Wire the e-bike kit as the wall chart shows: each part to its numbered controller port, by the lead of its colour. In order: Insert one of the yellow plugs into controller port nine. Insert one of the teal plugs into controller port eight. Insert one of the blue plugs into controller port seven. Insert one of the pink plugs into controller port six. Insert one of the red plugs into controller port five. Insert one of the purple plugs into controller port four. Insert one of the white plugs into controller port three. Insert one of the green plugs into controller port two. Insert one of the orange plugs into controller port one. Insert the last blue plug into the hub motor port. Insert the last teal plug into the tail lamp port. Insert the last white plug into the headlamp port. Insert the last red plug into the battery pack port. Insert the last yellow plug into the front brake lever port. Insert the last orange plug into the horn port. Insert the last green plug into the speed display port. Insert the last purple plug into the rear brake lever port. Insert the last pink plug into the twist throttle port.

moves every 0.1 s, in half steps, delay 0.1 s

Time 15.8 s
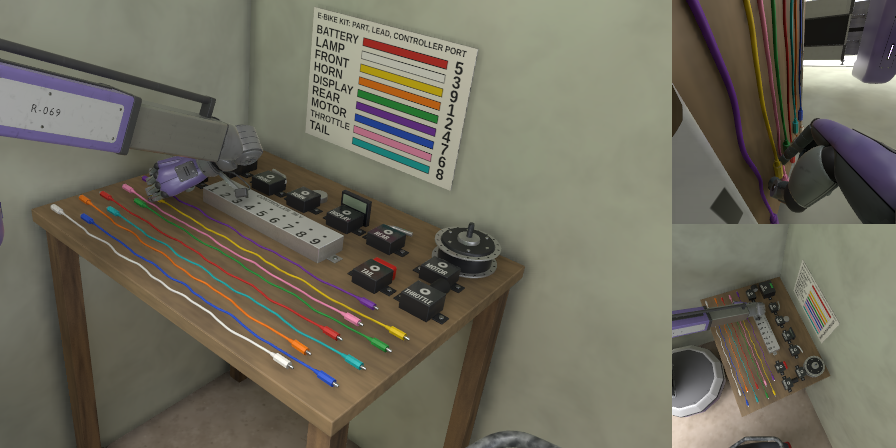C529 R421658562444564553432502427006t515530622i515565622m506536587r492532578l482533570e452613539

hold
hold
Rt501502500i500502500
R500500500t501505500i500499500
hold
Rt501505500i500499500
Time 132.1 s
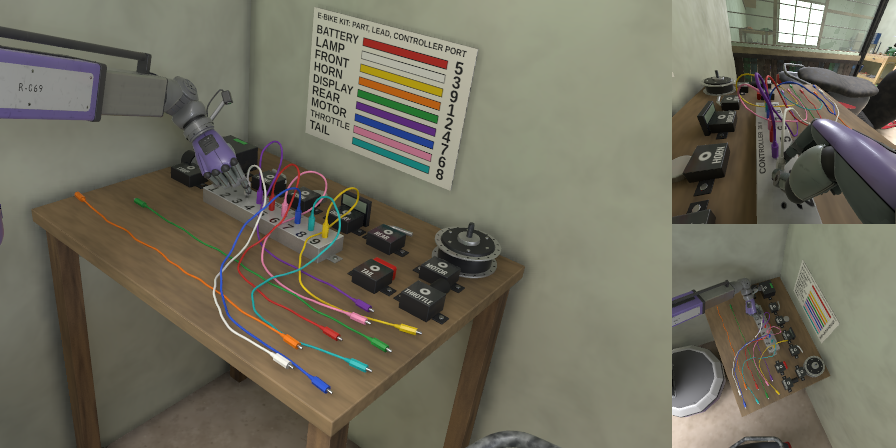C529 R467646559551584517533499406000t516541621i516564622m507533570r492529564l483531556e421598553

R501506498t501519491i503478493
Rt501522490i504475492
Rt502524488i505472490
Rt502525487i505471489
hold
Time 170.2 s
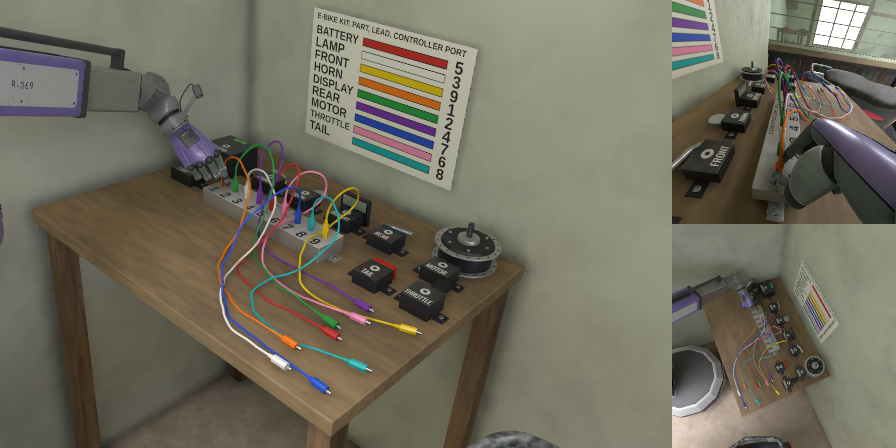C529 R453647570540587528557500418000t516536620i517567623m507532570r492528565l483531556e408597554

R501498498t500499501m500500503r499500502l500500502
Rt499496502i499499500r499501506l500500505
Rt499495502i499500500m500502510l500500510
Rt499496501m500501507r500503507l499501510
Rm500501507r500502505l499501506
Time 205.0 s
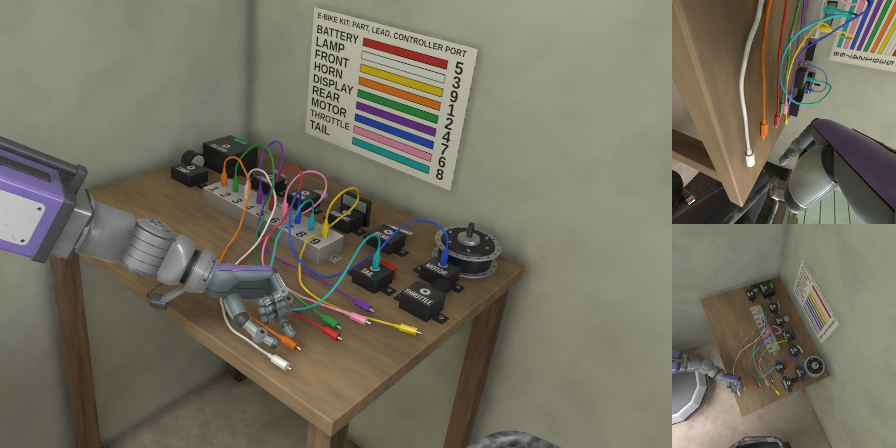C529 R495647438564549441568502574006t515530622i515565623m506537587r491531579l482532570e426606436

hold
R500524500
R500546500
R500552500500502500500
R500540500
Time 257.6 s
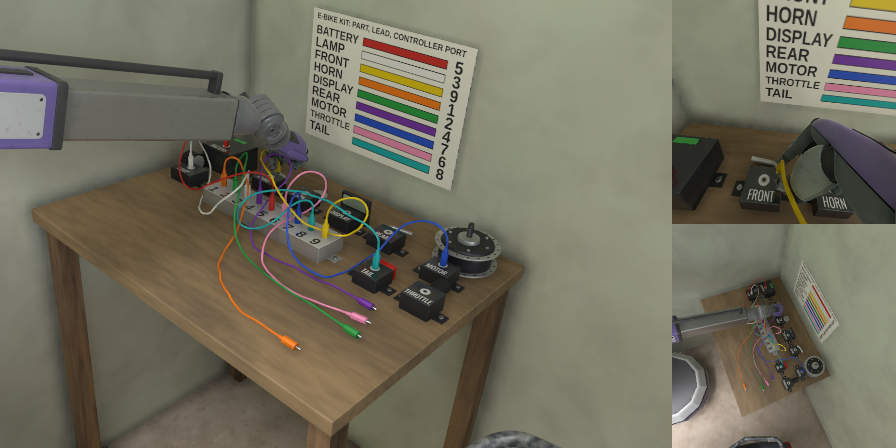C529 R482642584470585543582500557000t511538622i517559622m507532570r492528563l483531556e460595526

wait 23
R493500510494500513500
R486504523487500521500
R483508526490500518500r499501499l500500501
R483508520t506517494i501487496
R487508508499500502500t506516494
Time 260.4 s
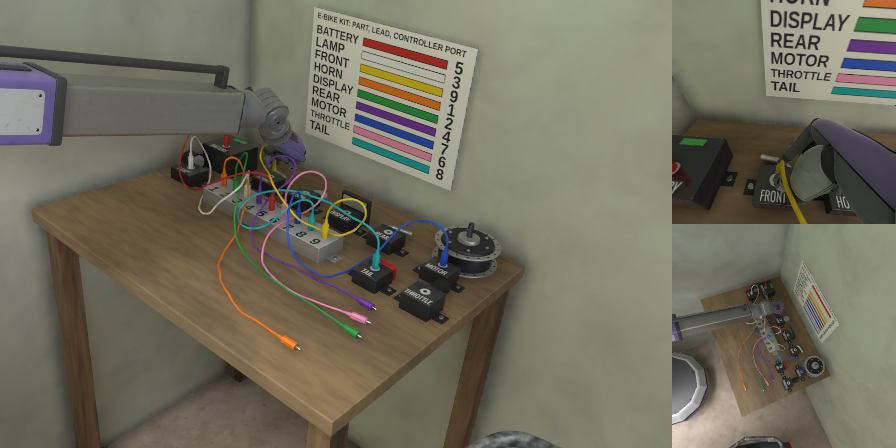C529 R479644588461584538582512556000t511538622i517559622m507532570r492529563l483531556e462594531

R493506502r500500499
R499506497i502488496
R501506498
R501506498
R499506497
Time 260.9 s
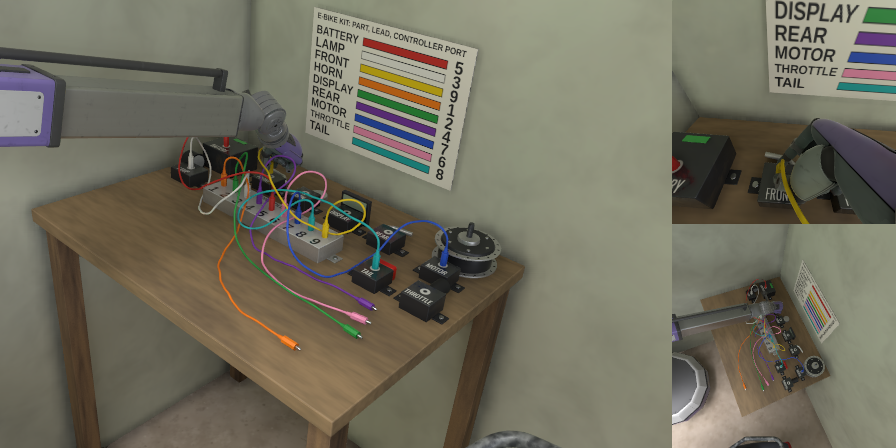C529 R478646589461584538582513556000t512538623i516560622m507532570r492529564l483531556e461596533

R499506497t505519493i502485496
R501508498t505521492i502483495
R500508500t505523490i503480493
Rt506527488i504479492
Rt506530486i504476491
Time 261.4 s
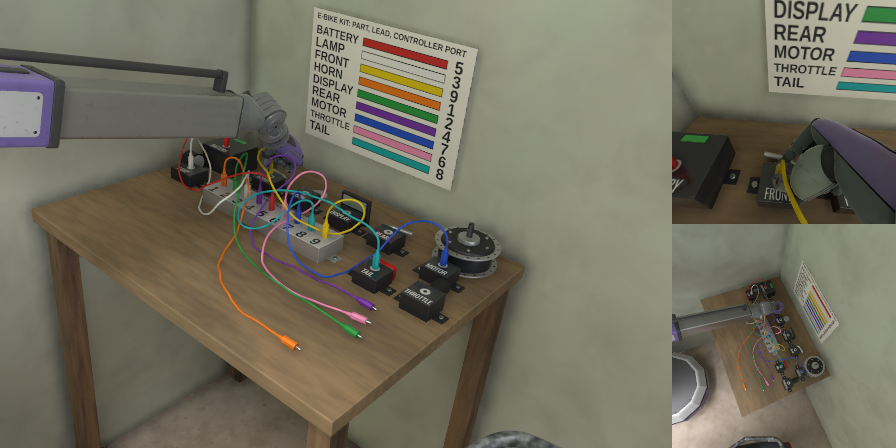C529 R479646589461584538582512556000t512537623i516558621m507532570r492529564l483531556e461597533

Rt507531485i505475490
hold
R498504499t507532485
R498498499
R498494499
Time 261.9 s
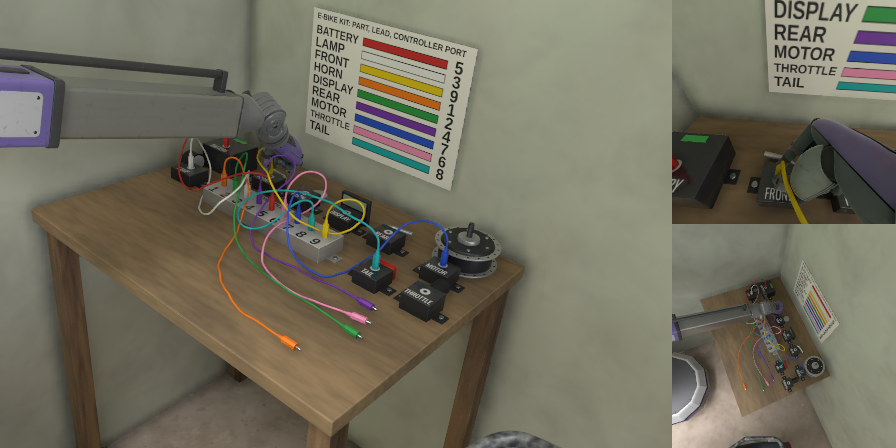C529 R478646589461584538582512556000t511537623i516557621m507532570r492529564l483531556e461597533

R498492499
R499490497t507525490i503483494
R501492496t507518494i502489497
R502498494
R502502494
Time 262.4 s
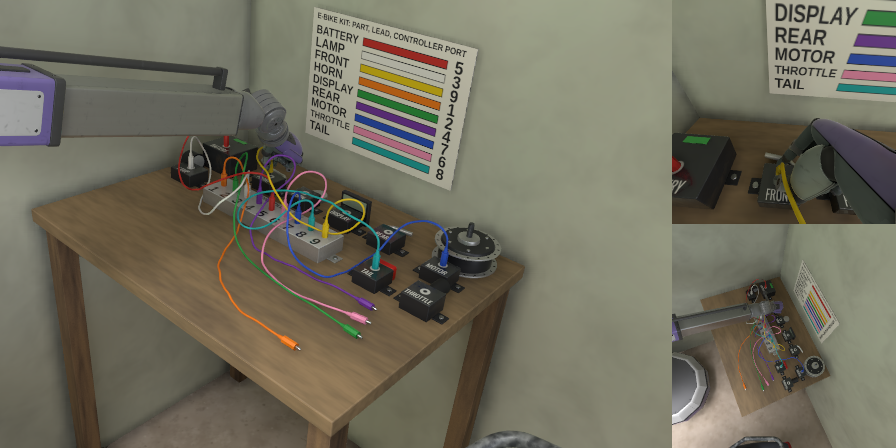C529 R478645589461584538582513556000t510537623i517558621m507532570r492529564l483531556e461596533

R499504496
R499504497
R499504497
R501506498
Rt506522492i502486496
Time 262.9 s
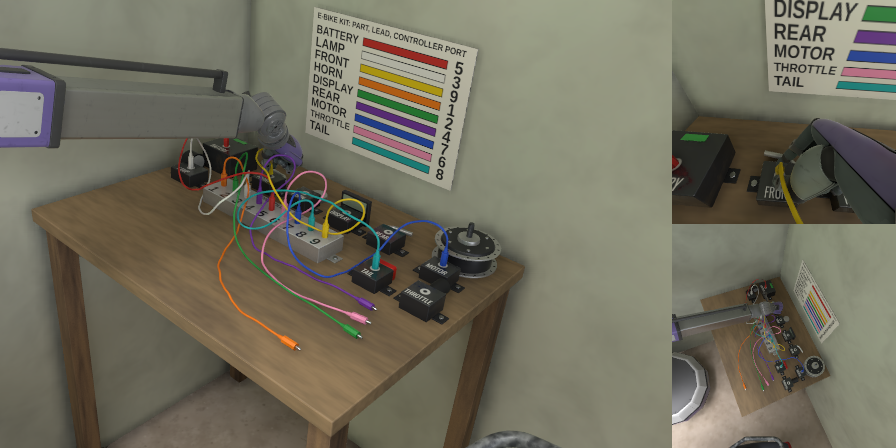C529 R478646589461584538582513556000t511536624i517558621m507532570r492529564l483531556e461597532

R500504500t505524490i502484494
Rt505527488i502482493
Rt506529487i503479492
Rt507531485i505476490
Rt507533484i505473489
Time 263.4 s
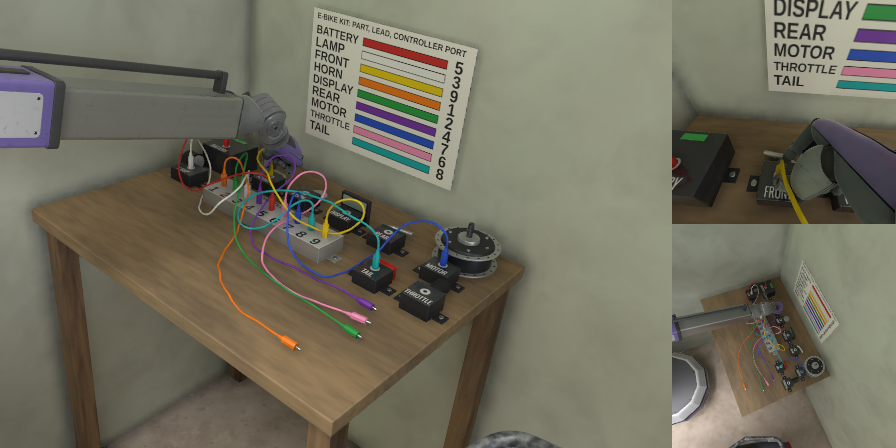C529 R479647589461584538582513556000t511537623i516558621m507533570r492529564l483531556e461597533

R500508500t507534483i505473488
R501512503t508534483i505473488
R501512503
R501514503
hold
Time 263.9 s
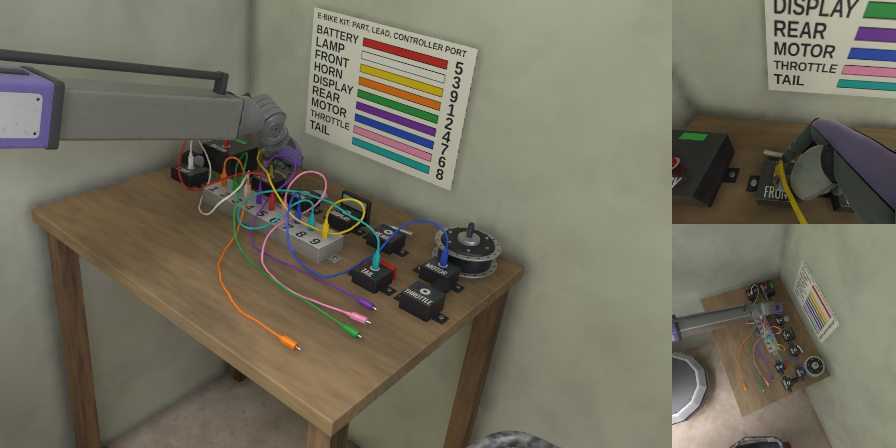C529 R479647589461584538582513556000t511537623i517556621m507533570r492529564l483531556e461598533

R499514502
R499516502
hold
hold
R503512503t508533484i504476489
R505510504t507529487i503479492
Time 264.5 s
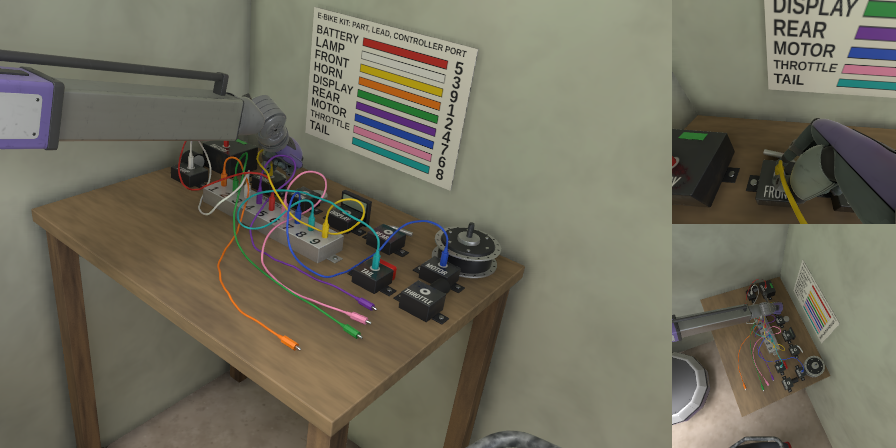C529 R479648589461584538582512556000t511536623i517556621m507532570r492529564l483531556e462598533

R504510506t506527488i502482493
Rt505525490i502484495
Ri499485494
Rt506523491i495488495
R502506501t508523492
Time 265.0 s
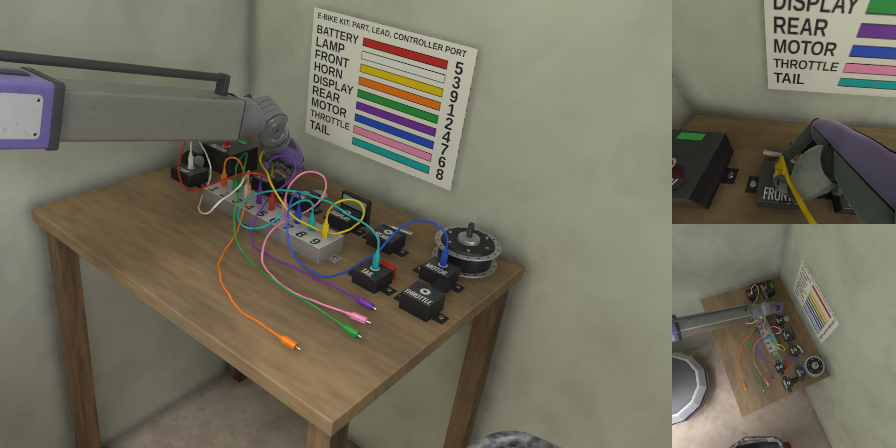C529 R479648589461584538582513556000t509536623i518556621m507532570r492529564l483531556e462599533

Rt508523492i502488496
hold
R500508500t508529488i503483493m500500501l501500501
R500510500t509532486i504480492
R500512500
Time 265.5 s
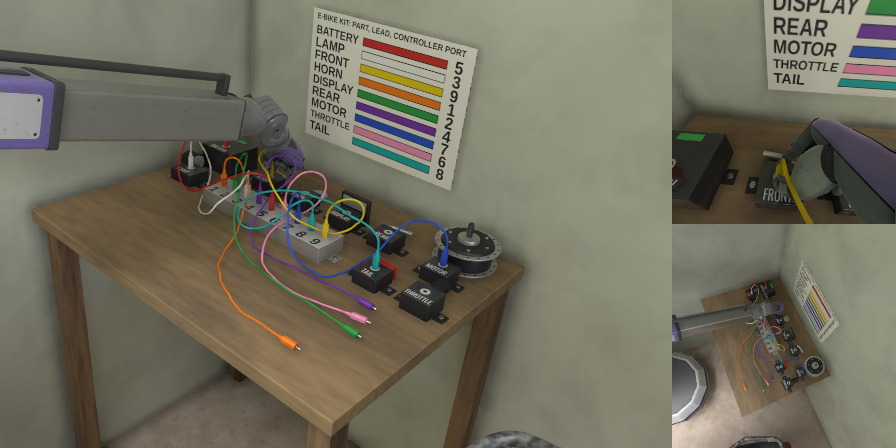C529 R479648589461584538582513556000t509535624i518555621m507533570r492529564l483531556e462599533

Rt508533486
Rt509533486m500500499
hold
hold
R501498498t505517495i502490497
R501496498t499500500i500499500m500500501r499500500l499500500
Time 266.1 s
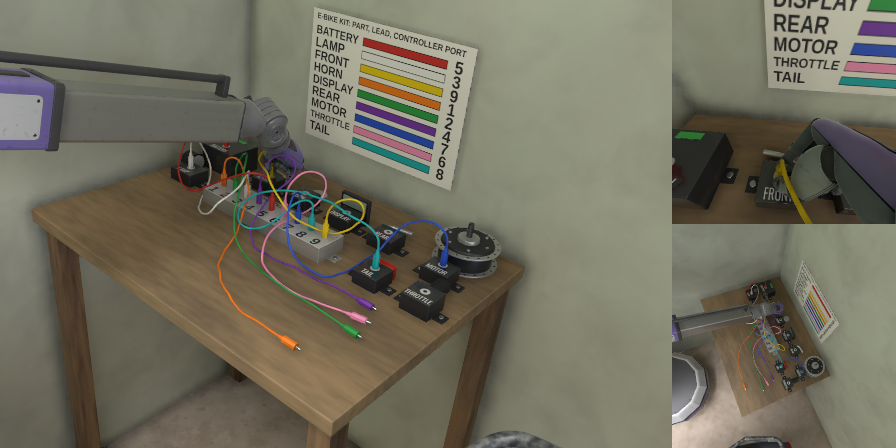C529 R479649590461584538582513556000t509535624i517555621m507533570r492529564l483531556e462599534

Rt500499500i500501500m500500501r499500500l499500500
Rm500500501r501500500l501500500
Rt501500499i500501500m500500499r501500500l501500500
R499496497t501500499m500500499
Rt501496499i499504501m500500501r500500501l500500501
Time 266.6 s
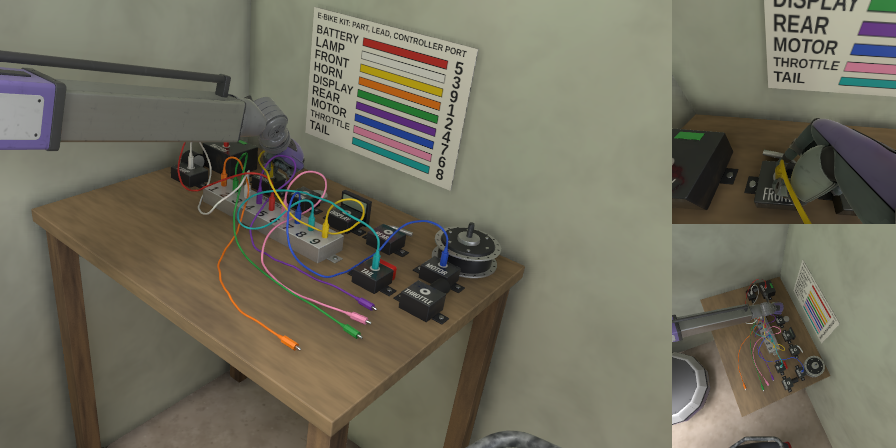C529 R479649590461584538582513556000t509532624i517557621m507533570r493529564l483531556e462599533

Rt504495499i498508502m500502505r499501506l500500506
Rt505495499i498511502m500501510l500501510
Rt504498499i499506501m500500509l500500506
Rt503500499m500502509r499501507l500500506
Rt502501499m500502507r499501507l500500505
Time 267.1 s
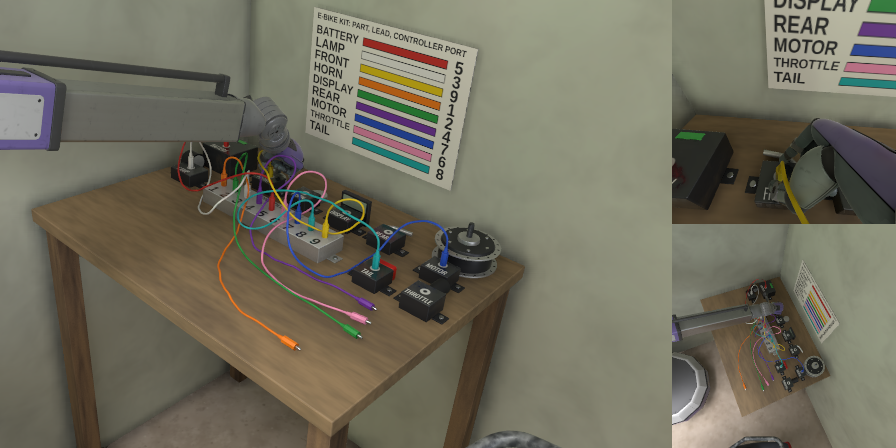C529 R479649590461584538582513556008t514527622i515567623m507534580r492530571l482531563e462599533

Rt502501500r500500504
Rt501501500m499501503r500501503
Rl500501502
Rm500501501
Rl500502502
R504496493t500501500i500498500l500501502
R513490485t500506498i501493499m500499499r500500498l501500500
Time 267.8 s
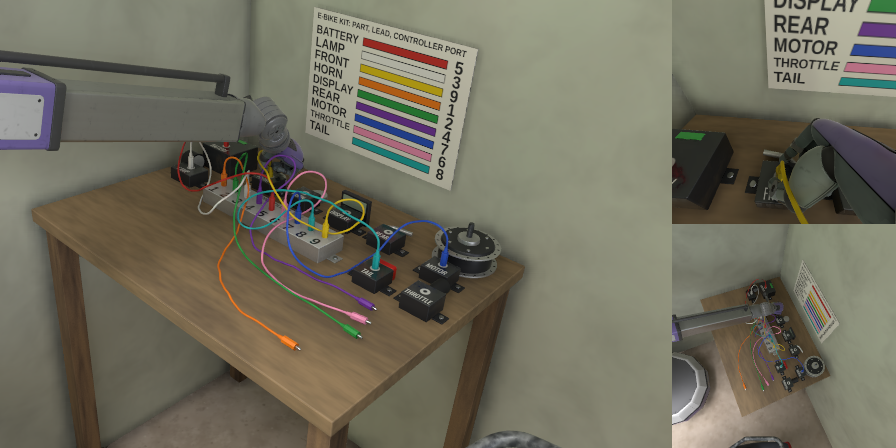C529 R479649590461584538582513556007t516529622i515567623m506536587r491531578l482532570e462599533

R523486476t499501500i500498500m499500500r500500499l500500501
R531482468i500501500m500500501
R534474465m500500501
R532460466
R523434467
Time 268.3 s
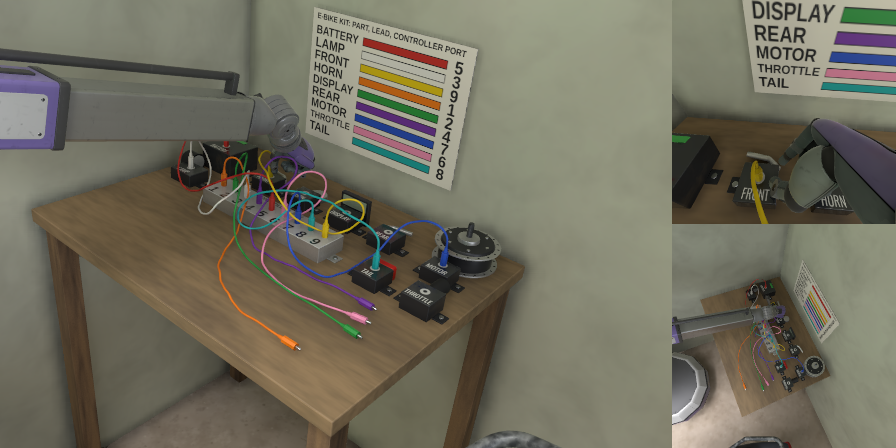C529 R486645583461584538582513556005t515530622i515565623m506536587r491531578l481532570e467596528

R514400464498498499500
R505380451492496491500
R502384429480494479500
R503404404470492469500
R503424385464490467500
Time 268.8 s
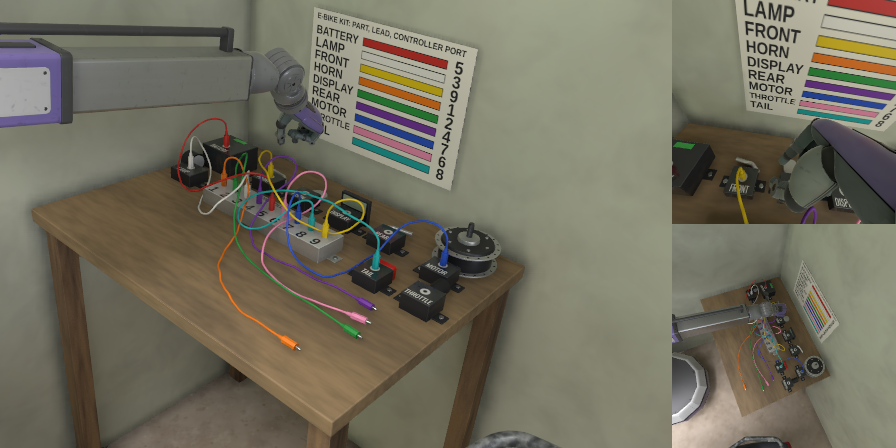C529 R489620570469590529581510557005t515530622i515565623m506536587r491531578l481532570e467574520

R504446375464490467500
R504464369465490466500
R504478363465490466500
R504488363465490466500
R504498363465490466500
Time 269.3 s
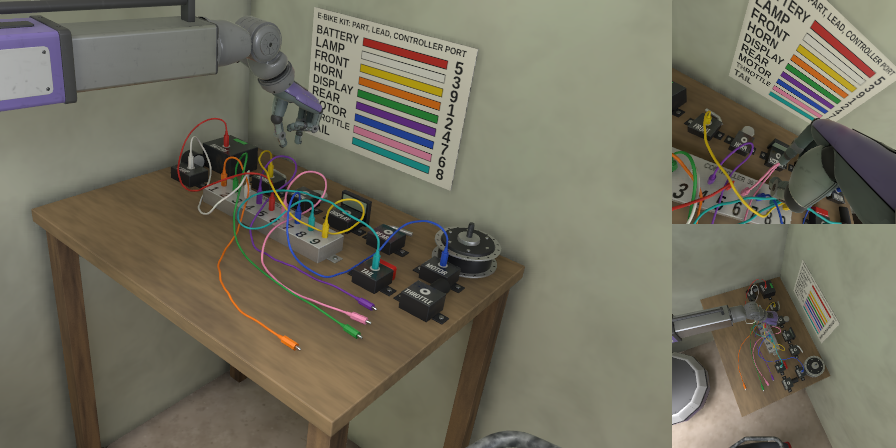C529 R491610537496600499578504562005t515530622i515565623m506536587r491531578l481532570e457559502

R504506363463490465500
R504514365463490465500
R504522363463490465500
R504530365463492465500
R504538365463492465500
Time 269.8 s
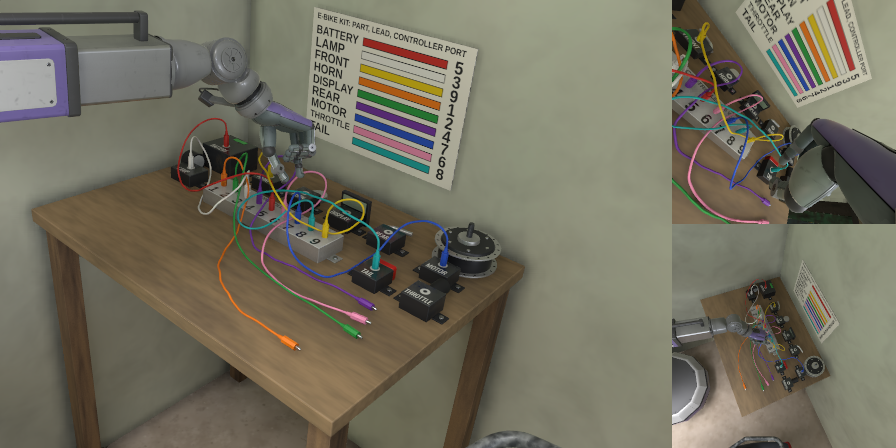C529 R494613502527592471573500568005t515530622i515565623m506536587r491531578l481532570e444563481

R505546367463490465500
R504552369465490466500
R504562371465490466500
R504572377465492466500
R503582387466492468500
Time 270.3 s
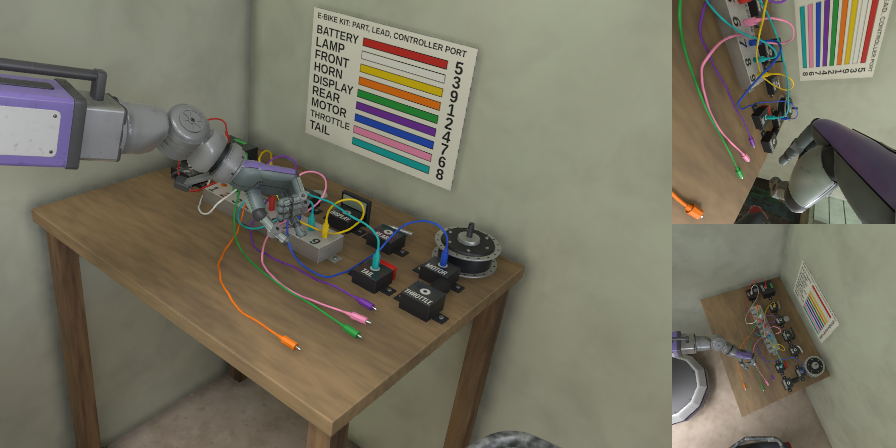C529 R496627466557565449567500574005t515530622i515565623m506536587r491531578l481532570e431585455

R503590406474494477500
R502590429483494486500
R501580456492498493500
R499560477
R498530493
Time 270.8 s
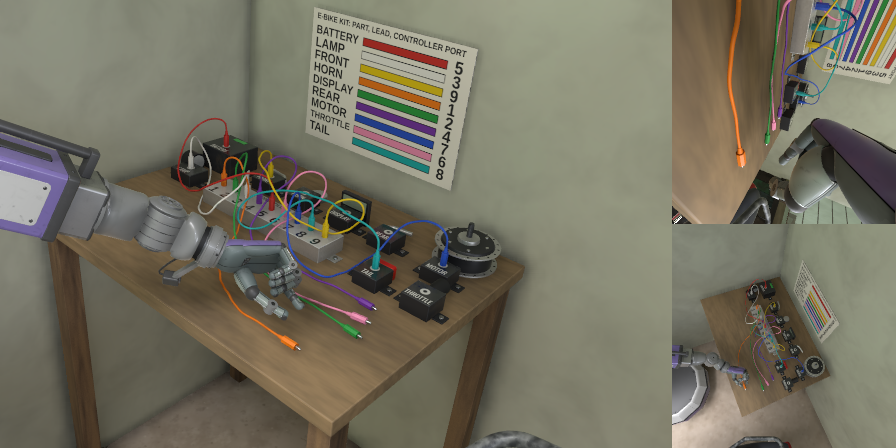C529 R498645450566550444565501576005t515530622i515565623m506536587r491531578l481532570e429603445

R499508497
hold
hold
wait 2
R500500500
R500502500
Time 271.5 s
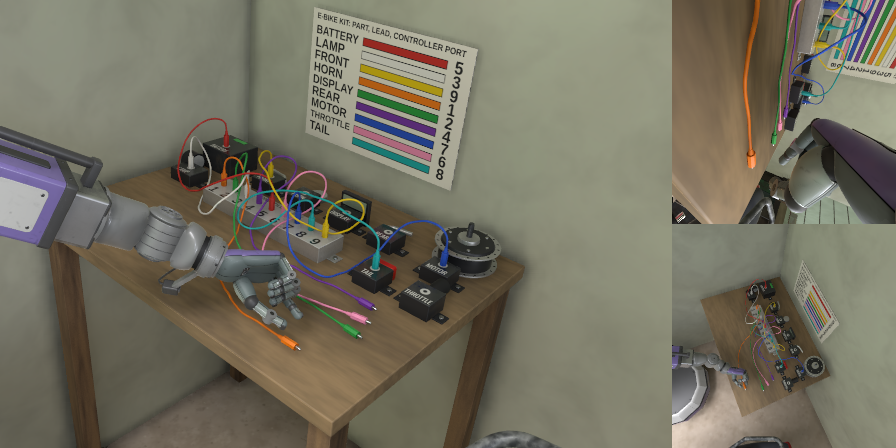C529 R497647450565550443565502576005t515530622i515565623m506536587r491531578l481532570e429606445

hold
R500500500
hold
hold
R499522497
R499544497
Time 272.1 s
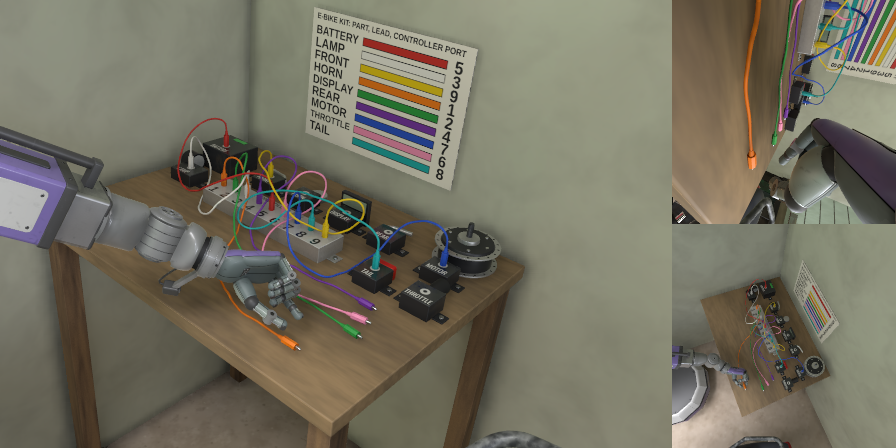C529 R497648450565550443565502576005t515530622i515565623m506536587r491531578l481532570e429607445

R500550500
R500542500
R500528500
R501518498
hold
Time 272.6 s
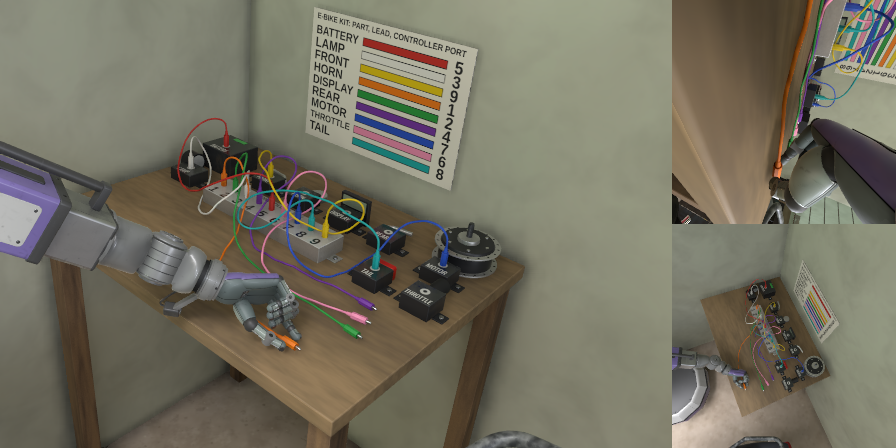C529 R497658450566550443565502576005t515530622i515565623m506536587r491531578l481532570e430616446

hold
R498500499t501500500
hold
R500500500
Rt501504500i501496499
Rt501505500i501495499
Ri501497500
Rt501505500i500501500
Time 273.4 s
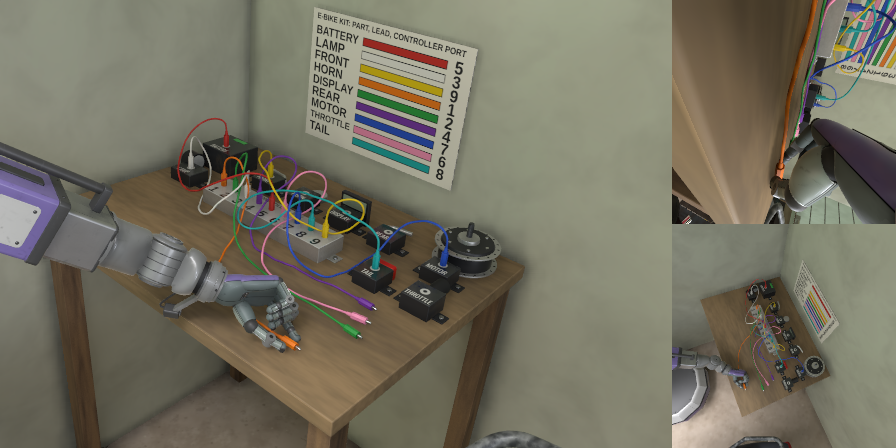C529 R497659450566550443565502576002t514533622i516564622m506536587r491531578l481532570e430616446

Ri500501500
Rt501504500i500498500
Rt501505500
Rt501505500i500499500
Rt501501500i500497500
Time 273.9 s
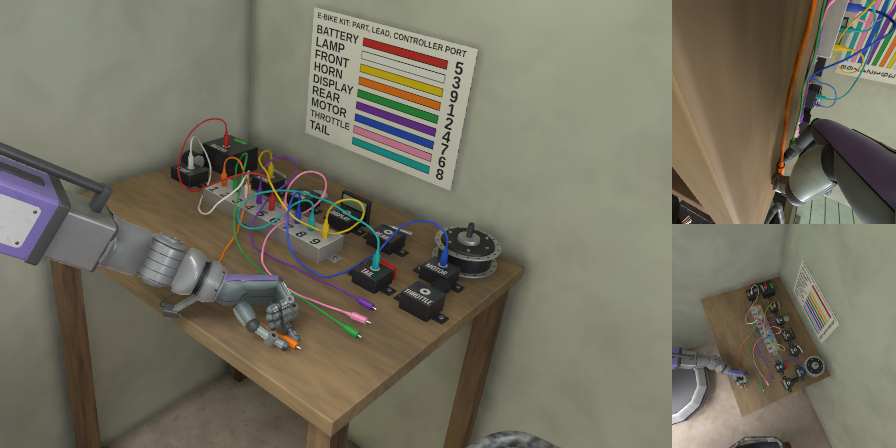C529 R497659450566550443565502576000t514537622i516563622m506536587r491531578l481532570e430616446

Rt502508496i501492498m500500498r500500499l501500499
Rt503517492i503483495m500498496r500499496l502500497
Rt504524488i504476492m500498496l502499496
Rm500498496r500499496l502499496
Rt503521490m500498496r500499496l502499496
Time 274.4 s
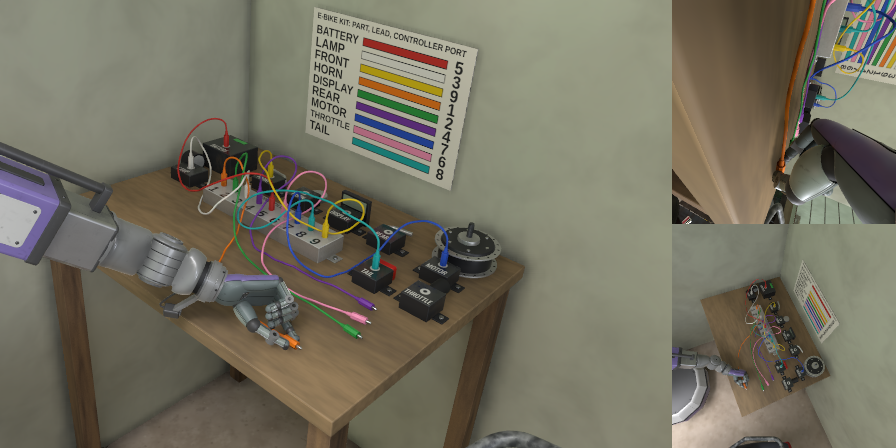C529 R497659450566550443565502576000t515540621i516562622m506536585r491531575l482532567e430616446

Rm500498496r500499496l501499496
Rm501498496r500499496l501499496
Rm501498496r500499496l501500496
R501498498t504525487i505473490m501498496r500499496
R500482500501500503500t504527485i505471488m500499496r500499496l500500498
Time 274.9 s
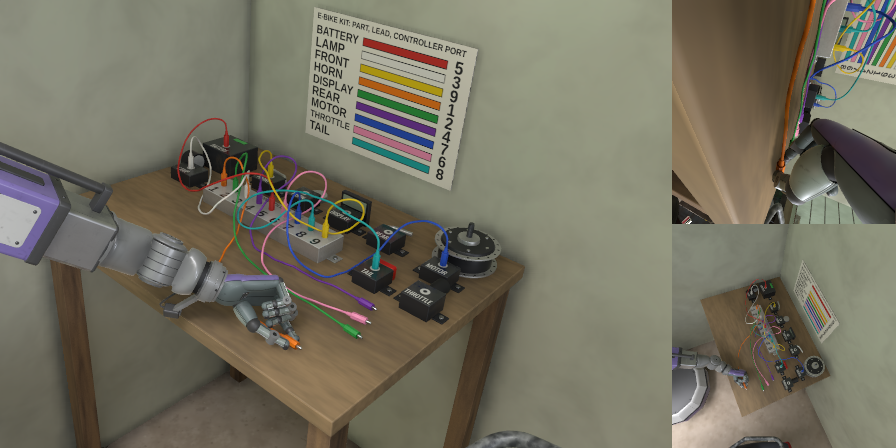C529 R497659450566550443565502576000t515540621i516562622m507534582r492529570l484530560e430616446

R499464502505500504500t504524487i505474490m500499496r500499496l500500498
R501446509520506515500t502516493i502483495m500499496r500500496
R504434514538512525500t502513495i502488497m500499496r500500496l500501499
R505432523547516532500i502488497m500499496l500501499
R507436530550516533500t502513495m500499496r500500497
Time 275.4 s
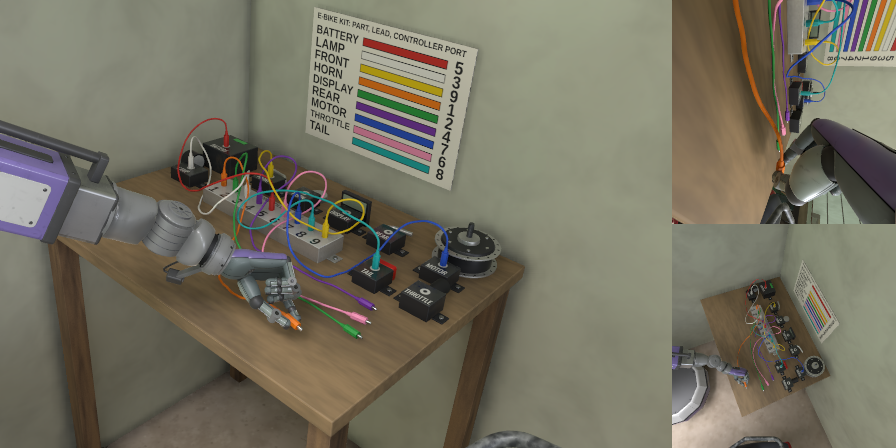C529 R497648452555567450569497572000t515539622i516561622m507533577r492528565l483531557e432604445

R507442536550516533500m500499496
R507446538550516533500t502517493i502485496m500499496r500501498
R506450542552514534500t503520491i503482494m500500496l501500501
R507456544552514534500t504523489i504479493
R506460546552516534500t504525487i504476491
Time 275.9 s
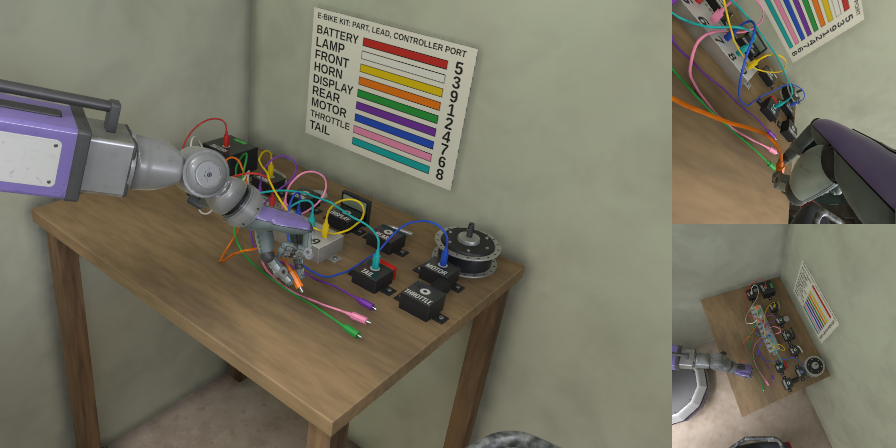C529 R498635463526594480580490559000t514539622i517561622m507532571r492529564l483531556e442584444

R506464548550516533500t505527486i503472489
R505468550550516533500t507527485i501471487
R507470551550516535500
R507476551552516535500t509528485
R506476554552516534500
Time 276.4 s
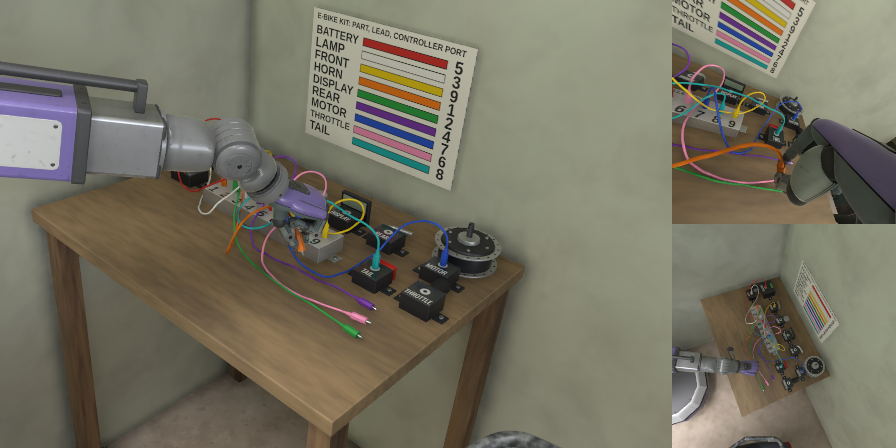C529 R499627477498598520590493543000t512539621i516560622m507533570r492529564l483531556e452576442

R504478564545514529500i505472489
R504476579534510524500
R504474604520506515500
R504474623
R502478637t508526487i504475491m500500499
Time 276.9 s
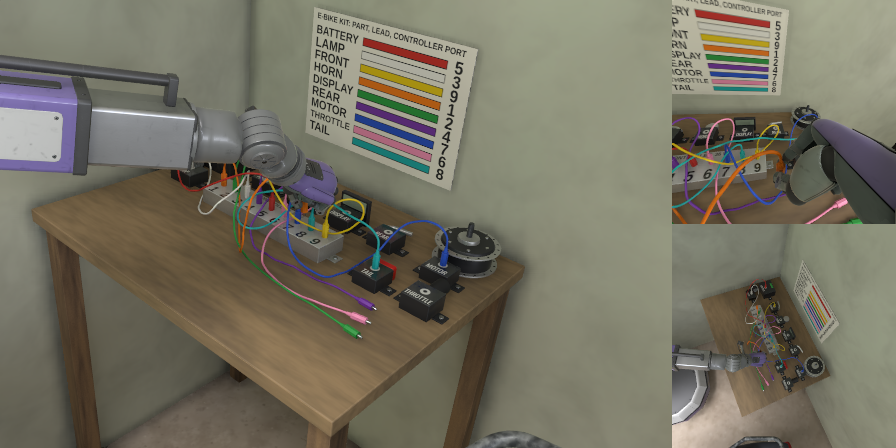C529 R500620499482586548594500534000t513539621i517560622m507533570r492529564l483531556e461576449

R503484640t508528485i504474489
R503494640t509529484i505473489
R504504638
R504516638
R503528633
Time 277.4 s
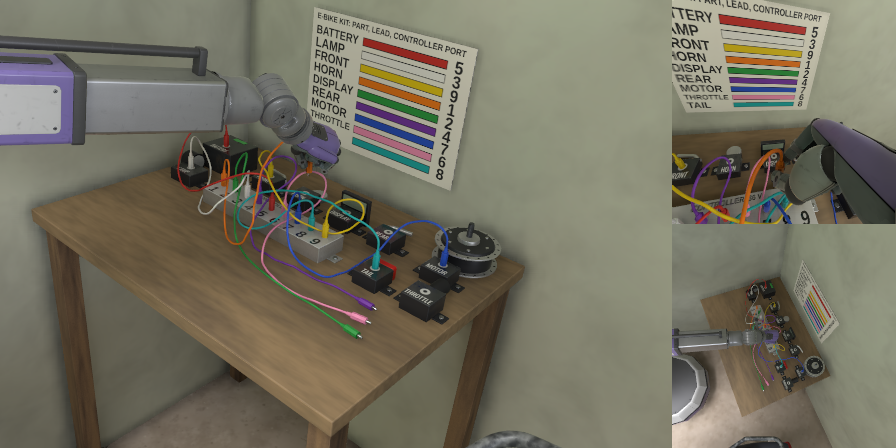C529 R501618535482586548594501534000t516539622i516560622m507533570r492529564l483531556e464574480

R504548625
R504566613t503529484
R502576585
R501580555
R500568525
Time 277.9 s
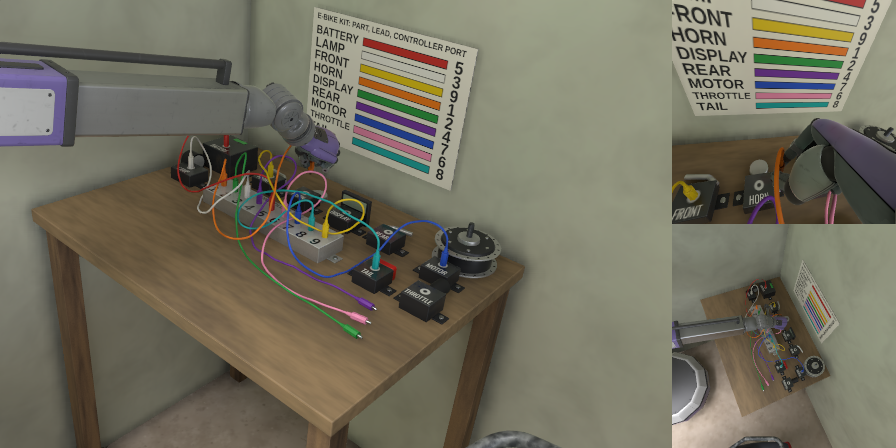C529 R501633563482586548594501534000t516539622i516560622m507533570r492529564l483531556e467585508

R499554508
R500528500t503531483i505470487
R499510497t502524489i504477492
Rt501516494i502486496
hold
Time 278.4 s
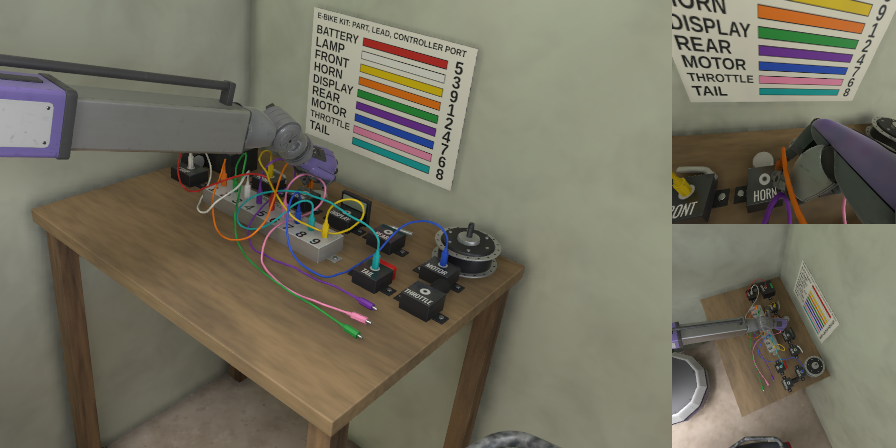C529 R501642566482586549594500534000t515539622i517561622m507533570r492529564l483531556e467595512

hold
hold
hold
R501496496
hold
hold
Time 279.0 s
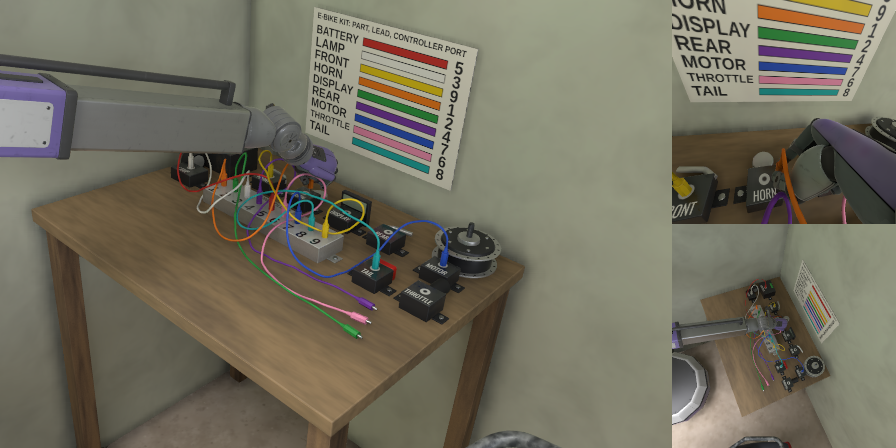C529 R502642565482586549594500534000t515539622i516561622m507533570r492529564l483531556e467595512

hold
R494502513497500501500
R488508524495500503500
R487510527
R489508522
R492508512
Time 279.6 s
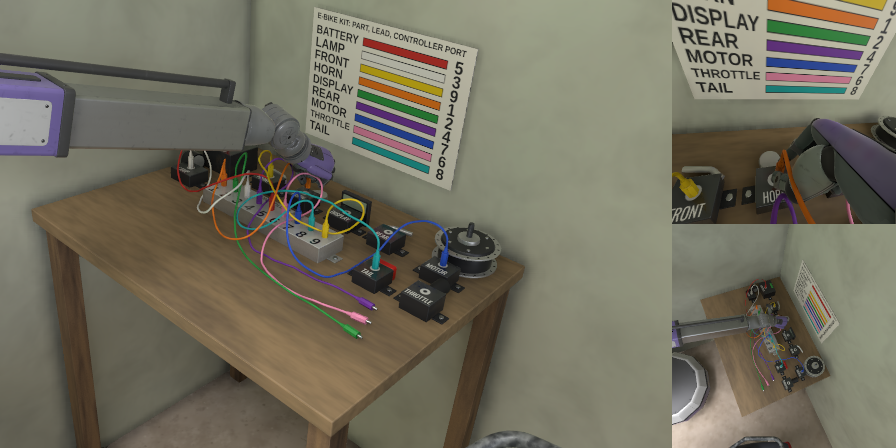C529 R500644570481586547594502534000t515539622i516561622m507533570r492529564l483531556e467596516

R497508503
R499506497
R499506496
R499506496
R501506498t502517493
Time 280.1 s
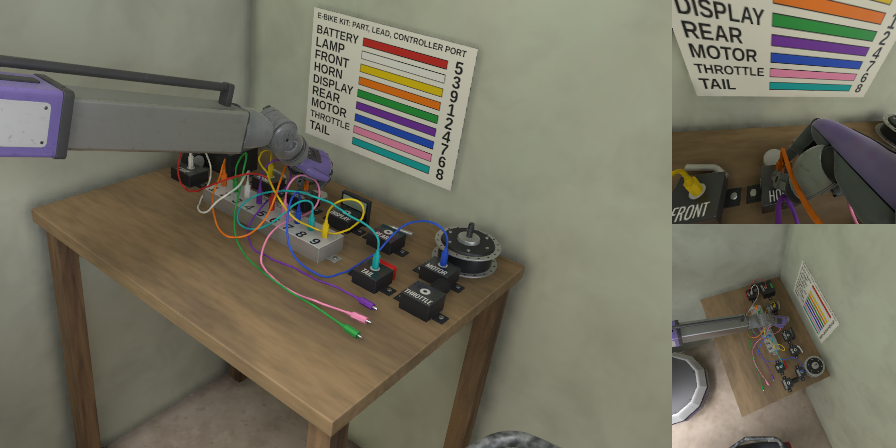C529 R499646571481586547594502534000t515539622i516561622m507533570r492529564l483531556e466598517

R500508500t502520491i503481494
R501508498t503523490i504478493
R499508497t503525488i504476491
Rt504528486i504473489
R500504500t504531484i502470487
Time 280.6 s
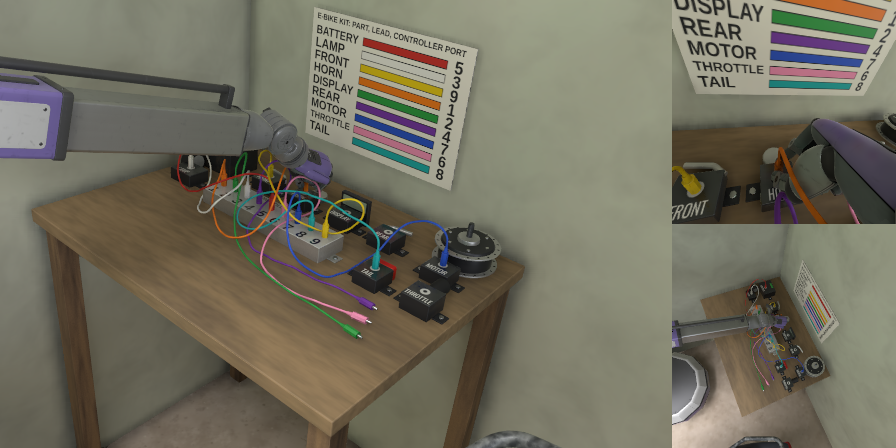C529 R499647571481586547594502534000t515539622i520560622m507533570r492529564l483531556e466599517

hold
hold
hold
R501508498501500503500
R503512499500500506500
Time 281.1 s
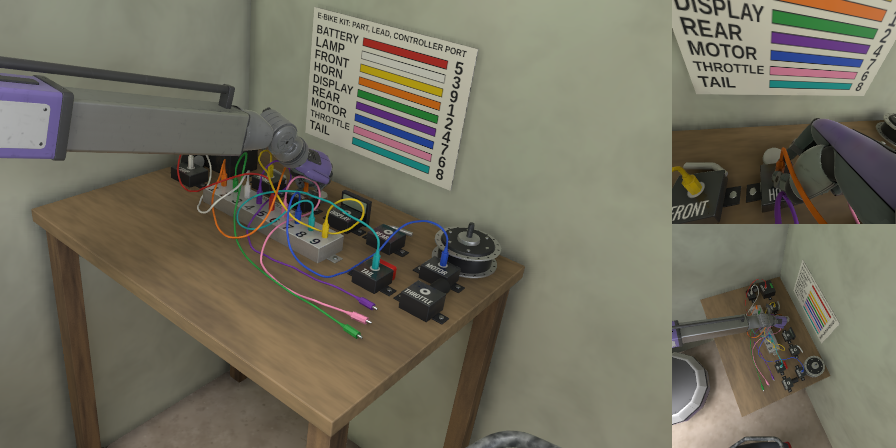C529 R499647571481586547594502534000t514539622i516560622m507533570r492529564l483531556e466599518

R503514499499500508500
R503516499
hold
R498516499500500500500
R498516499
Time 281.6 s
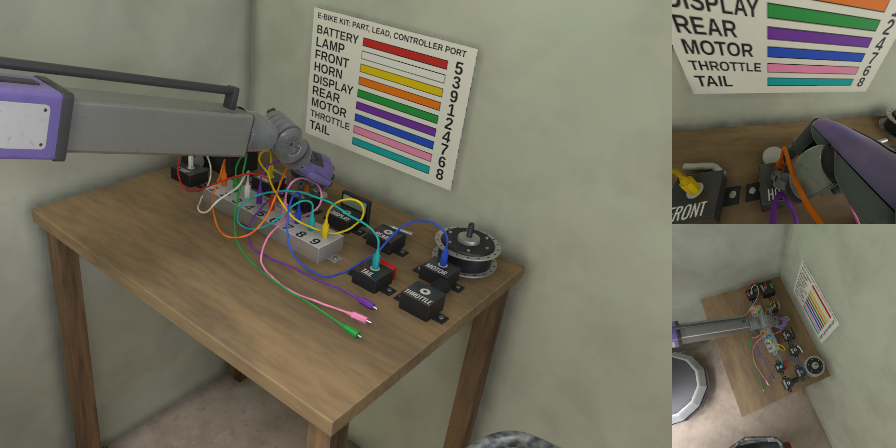C529 R499648571478585547594505534000t516539622i516560622m507533570r492529564l483531556e468599517

R497518501
hold
R500512500
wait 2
R502498501t503527486i504473490m500500502r499500500l500500502
Rt501513493i502486496m500501508r500500504
